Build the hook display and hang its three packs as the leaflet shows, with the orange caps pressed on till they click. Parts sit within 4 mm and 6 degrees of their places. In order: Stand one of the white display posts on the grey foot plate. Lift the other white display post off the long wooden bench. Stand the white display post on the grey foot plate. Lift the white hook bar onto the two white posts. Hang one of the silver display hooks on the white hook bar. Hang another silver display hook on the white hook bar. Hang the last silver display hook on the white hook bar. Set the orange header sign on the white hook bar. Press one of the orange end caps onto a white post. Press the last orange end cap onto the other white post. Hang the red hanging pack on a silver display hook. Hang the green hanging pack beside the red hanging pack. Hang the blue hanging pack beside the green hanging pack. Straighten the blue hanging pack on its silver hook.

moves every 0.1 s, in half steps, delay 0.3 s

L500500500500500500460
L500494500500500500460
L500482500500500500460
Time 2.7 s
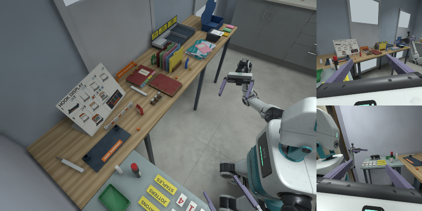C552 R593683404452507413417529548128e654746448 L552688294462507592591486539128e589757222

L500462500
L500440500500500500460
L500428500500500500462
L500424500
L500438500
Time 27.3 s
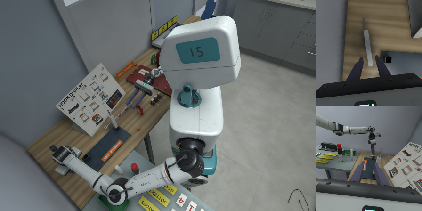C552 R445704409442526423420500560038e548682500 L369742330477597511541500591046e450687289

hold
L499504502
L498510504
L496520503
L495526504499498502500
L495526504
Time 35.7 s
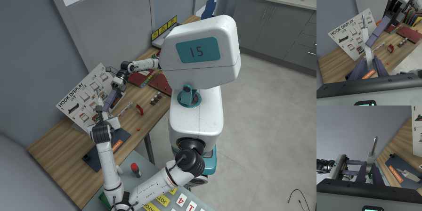C552 R421674380457535417481587546019e495685485 L424680369474571566593500536038e455686274

R477520479514492512500 L535444467
R469524473517490515500 L542440470e498454478
R462530469522488518500 L549436471e501438476
R459534465525486517500 L551438472e506440471
R459534465525486517500 L544444476e509442473
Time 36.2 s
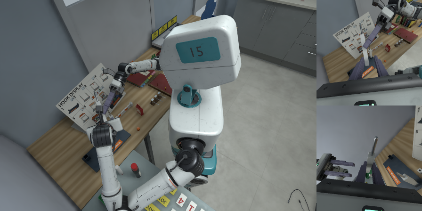C552 R417677376459539418473581552019e489685480 L432665359474571566593500536038e455676268

R459534465524486519500 L534458482e508458480
R459534465524486519500 L522472489
R457534466526486520500 L510484494
R457532466526486520500 L504492497
R457534466524486519500
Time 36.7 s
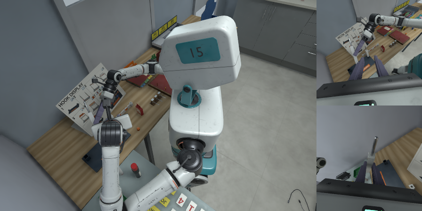C552 R406687366462551423452560564019e477682468 L444651353474571566593501536038e457662263

R458534464524486519500
R458532467524488519500
R458532467524488519500
R458532467524486519500
R458534467524486519500
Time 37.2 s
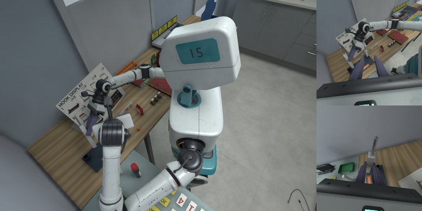C552 R393697356462562432434533567019e468678453 L445649352474571566593500536038e457662263

R461532471520488517500
R469534477517490515500
R479534484512494511500 L502500501
R488530492506498505500
R496524498
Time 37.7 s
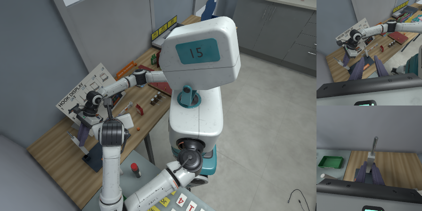C552 R382707348459570441422506562019e463674437 L445649352474571566593500536038e457662263

R500516500
R500508500500498500500
hold
hold
hold
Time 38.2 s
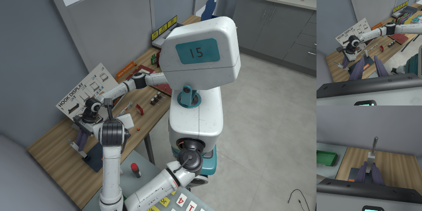C552 R380714346457571444420500561019e463676435 L445649352474571566593500536038e457662263

hold
hold
hold
R502498501
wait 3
R500500500
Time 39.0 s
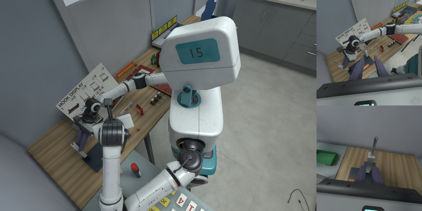C552 R380714346458571443420500560019e463676435 L445649352474571566593500536038e457662263

R500504500
R501506498
R501506498499500502500
R500506500
R499508502
R500510500
R501510498
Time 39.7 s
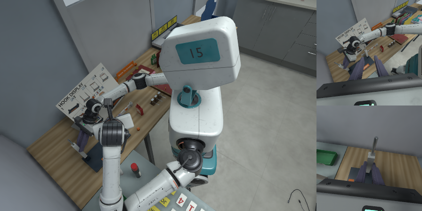C552 R380715346457570443420500560019e464677435 L445649352474571566593500536038e457662263

R500510500
R500510500
R500510500
R500510500
R500510500 L500500500
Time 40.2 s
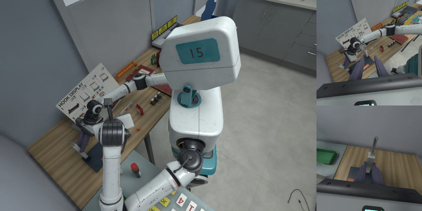C552 R380718346458570443420500560019e464679435 L445649352474571566593500536038e457662263

R500510500
R500508500
R500508500
R500510500
R500510500
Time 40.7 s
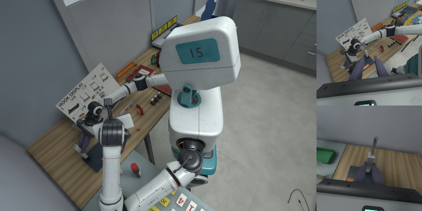C552 R380721346457570443420500560019e464680435 L445649352474571566593500536038e457662263

R500510500
R501510498
R500510500
R500508500
R500506500
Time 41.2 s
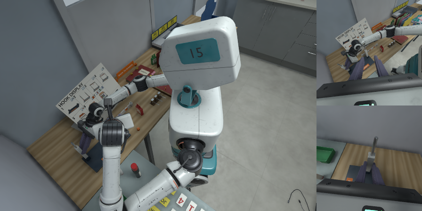C552 R380724346457570443420500560019e464681435 L445649352474571566593500536038e457662263

hold
hold
R500502500500500500519
R500500500
R500500500499500502500
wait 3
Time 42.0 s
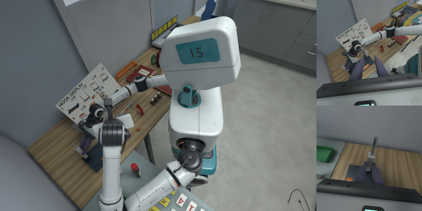C552 R380725346457570443420500560025e465682435 L445649352474571566593500536038e457662263

hold
hold
hold
hold
hold
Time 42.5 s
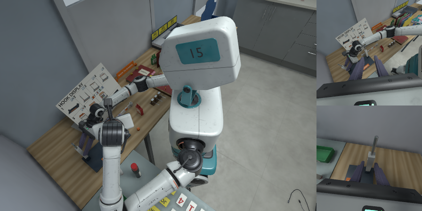C552 R380725346457570443420500560038e465682435 L445649352474571566593500536038e457662263

R503496504
R507488508
R512478515
R517470524501502498500
R520464531
R519460537
R505458543501500498500
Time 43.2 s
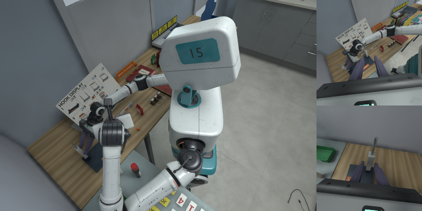C552 R382722348457570443420500560038e465681440 L445649352474571566593500536038e457662263

R489458551504498497497
R475462561505498496500
R469468572505500494500
R484478582507500495500
R506486589507500495500
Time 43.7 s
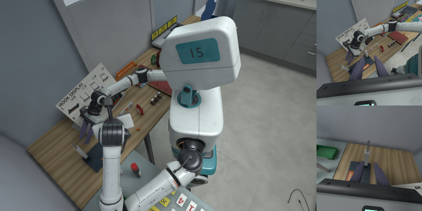C552 R383710361458572444420500560038e466675449 L445649352474571566593500536038e457662263

R526494593507500495500
R539498595506500497500
R546504594507500495500
R550510591505500494500
R554522582505500494500
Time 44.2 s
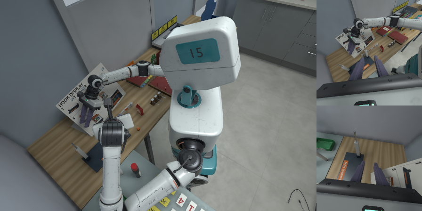C552 R383706382461577449420500560035e469672458 L445649352474571566593500536038e457662263

R558534575507500495500
R563546566508500493500
R567556557506500492500
R569560554505500494500
R567562553507498495500
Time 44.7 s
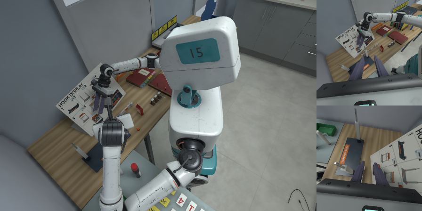C552 R399711408464582454421499561035e485675481 L445649352474571566593500536038e457662263

R561562547507498495500
R550560537505500496500
R533556524502500496500
R517548511502500496500
R504534500
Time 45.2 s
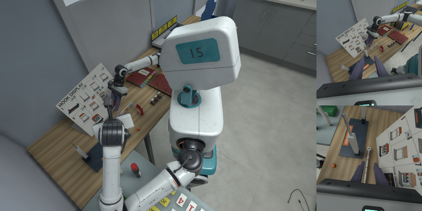C552 R417728423468586459420499561035e502679492 L445649352474571566593500536038e457662263

R499520497
R498508499
hold
hold
R498504499
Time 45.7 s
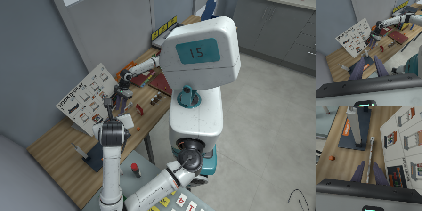C552 R420738425470587460420500561035e504681492 L445649352474571566593500536038e457662263

R497510496
R494520495
R490528493500498500500
R489532490
R490532488e493506492
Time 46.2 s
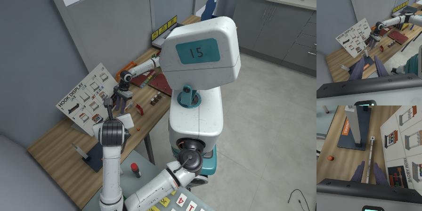C552 R419740424470587460420500561035e503682492 L445649352474571566593500536038e457662263

R494528490
R496522495
R497514496
R498506499
R498502499
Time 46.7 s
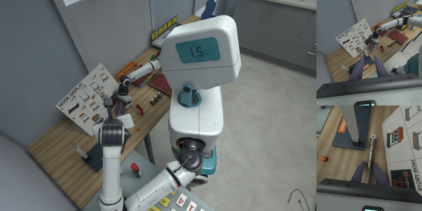C552 R417748422471587460420500560035e500685489 L445649352474571566593500536038e457662262

hold
hold
R500500500499500502465
hold
hold
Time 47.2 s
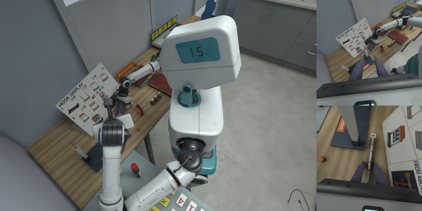C552 R417749421470587460420500560035e500685488 L445649352474571566593500536038e457662262

hold
hold
hold
hold
hold
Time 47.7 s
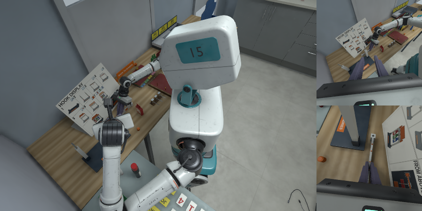C552 R417749421470586460420500560007e500686489 L445649352474571566593500536038e457662262

R500492500
R500484500
R498468499
R496456498
R482448495
R464444491
R445444485
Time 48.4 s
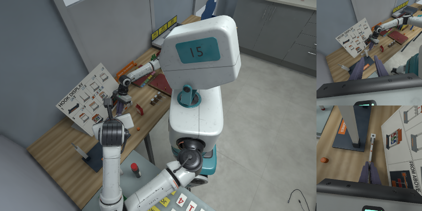C552 R416745421470586460420500560007e500684489 L445649352474571566593500536038e457662262

R427444480
R423444474
R427442467
R440436455502502501500
R453432447
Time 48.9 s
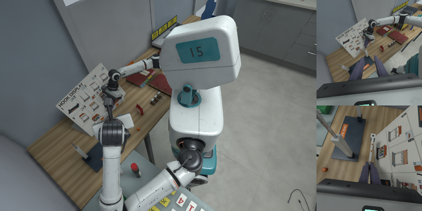C552 R400728416471586459420501560007e486678480 L445649352474571566593500536038e457662262

R464428439
R471426433
R478426430
R485428429
R498432429
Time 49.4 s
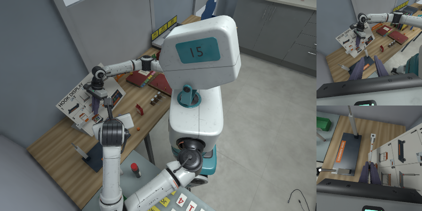C552 R388711403470587460420500560007e474670467 L445649352474571566593500536038e457662262

R515436429
R532442429
R543448430
R543464439
R534480452
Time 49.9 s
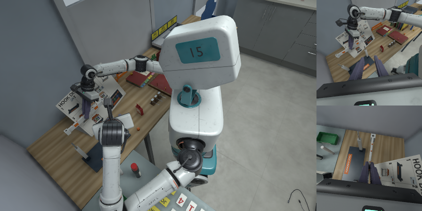C552 R389691381470587461420500560007e466657451 L445649352474571566593500536038e457662262

R521500468
R510514485
R505516496
R500512500
hold
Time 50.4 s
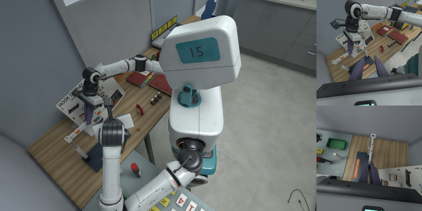C552 R397687369470587461420500560007e465655448 L445649352474571566593500536038e457662262

hold
hold
R502500501
R502502501
R500504500499498502500
R500506500
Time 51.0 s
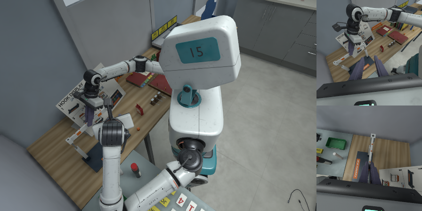C552 R397689369470587460420500560007e465656449 L445649352474571566593500536038e457662262

R500506500
R500508500
R500508500
R500510500
R500510500
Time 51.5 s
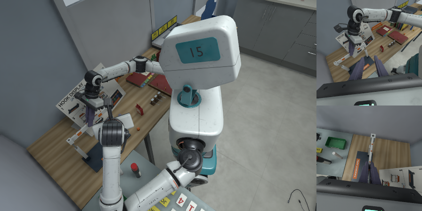C552 R397691369470586460420499560007e465658450 L445649352474571566593500536038e457662262

R500510500
R500508500
R500508500
R500510500
R500510500
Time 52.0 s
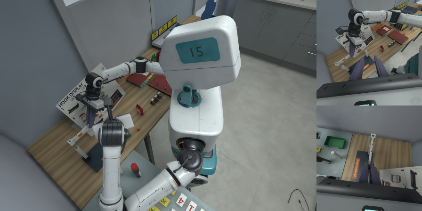C552 R397694369470586460420500560007e465659450 L445649352474571566593500536038e457662262

R500510500
R500510500
R502510501
R502510501
R500510500
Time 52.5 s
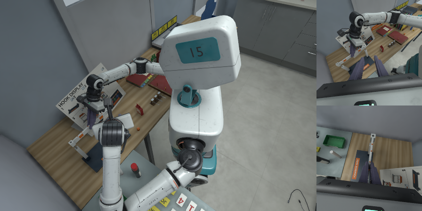C552 R397697369470586460420500560007e465661450 L445649352474571566593500536038e457662262

R500508500
R500508500
R500510500
R500510500
R500508500
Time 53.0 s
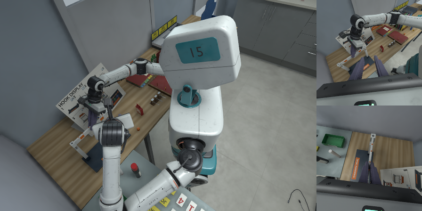C552 R397700369470586460420499560007e465663451 L445649352474571566593500536038e457662262

R500508500
R499510502
R499510502
R500510500
R502510501
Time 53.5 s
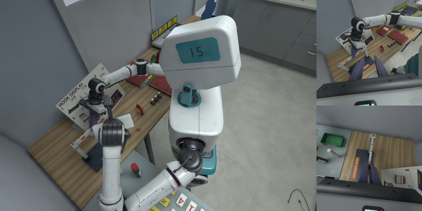C552 R397702369470586460420500559007e465664451 L445649352474571566593500536038e457662262

R502510501
R500508500
R500510500
R500508500
hold
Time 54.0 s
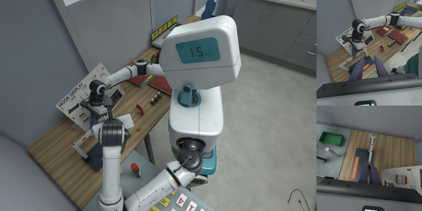C552 R397706370470586460420499560007e466666452 L445649352474571566593500536038e457662262

hold
R500500500500500500519
R499500502
hold
hold
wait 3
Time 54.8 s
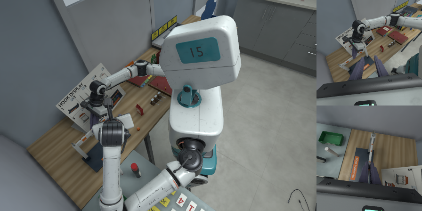C552 R397706370470586460420500560026e466666452 L445649352474571566593500536038e457662262

hold
R502494501
R503484504
R507472508
R511462510
R511452513
R513446518
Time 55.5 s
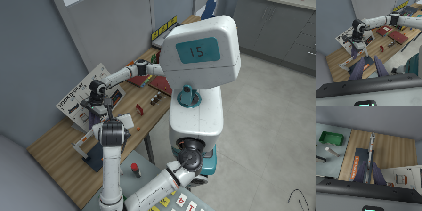C552 R398704370470586460420500560026e466665453 L445649352474571566593500536038e457662262

R521450524
R531454532500498500510
R544460545
R555468558
R565474565
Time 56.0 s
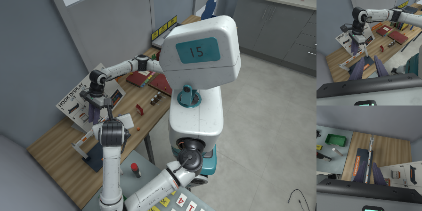C552 R402691376469586460420499559026e468659458 L445649352474571566593500536038e457662262

R570478570501500498500
R570482570
R570488570501500498500
R573496572
R573500572
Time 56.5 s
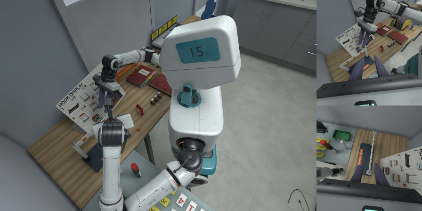C552 R419682393469586460420499559036e480658477 L445649352475571566593500536038e457662262

R572500574501500498500
R572502574
R573502572
R573502572
R569508572
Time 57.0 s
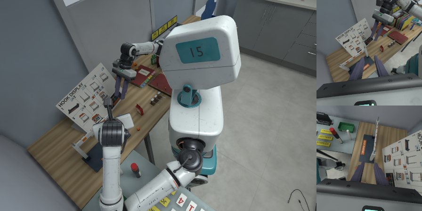C552 R439681413468586460420498560036e501660494 L445649352475571566593500536038e457662262

R566516568
R559532560
R552550552
R544568545
R540582541
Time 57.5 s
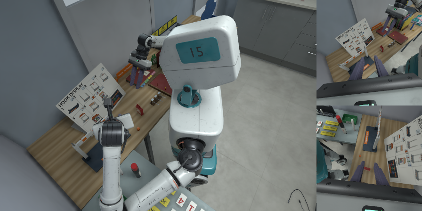C552 R458684432469586460420498560036e533660504 L445649352475571566593500536038e457662262

R537586537
R537586537502502501500e584476478
R536586539
R537586537
R533584533
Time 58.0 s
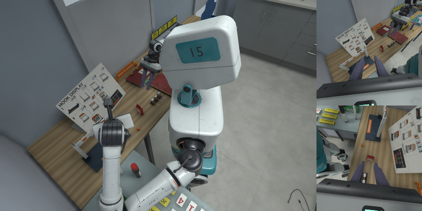C552 R470705444469586460420499560036e562653500 L445649352474571566593500536038e457662262

R525578526
R514568516
R506554505
R501536498
R499520497
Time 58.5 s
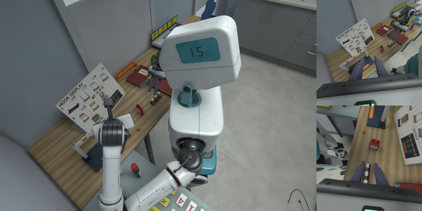C552 R478728453468586461420498560036e570649497 L445649352474571566593500536038e457662262

R498508499
hold
hold
R499504497
R497508496499500497500
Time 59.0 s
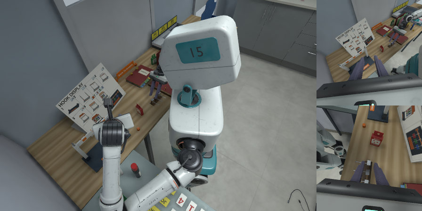C552 R478735453468586461420498560036e567649498 L445649352474571566593500536038e457662262

R498516495497498496500
R495522493
R494526490498500499500
R494526490
R495522493
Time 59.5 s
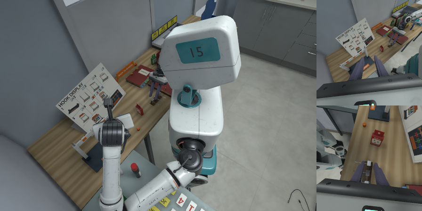C552 R478738452470587460420500560036e564651499 L445649352474571566593500536038e457662262

R496518495
R496510498
R498504499
R501502498
hold
